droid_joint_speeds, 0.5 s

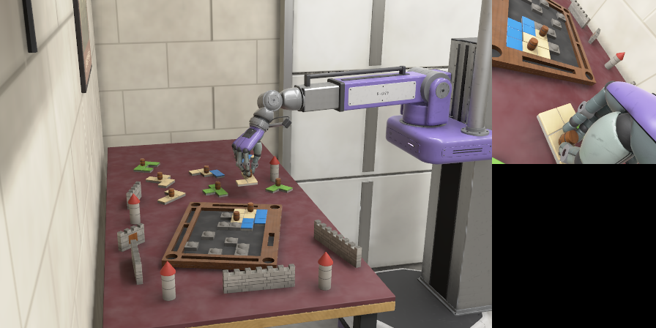R joints -6 89 105 18 -57 -32, 717 131 74, -1 -1 -100, 84 54 -1, 9, tips 15 35 122, 23 60 122, 6 58 123, -8 28 65, -17 31 57. Torso joints 608. Base. Camera 1128 1816 672, -22 -92 -32, -97 23 -1

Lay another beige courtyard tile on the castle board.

[-0.39, 0.08, 0.081, -0.47, 0.01, 0.73, 1.00, 0.001, 0.004, -0.002, 0.000, -0.004, -0.002, -0.001, -0.002, -0.002, 0.001, 0.002, 0.000, 0.000, 0.000, 0.000, 0.000, 0.000, 0.000, 0.000]
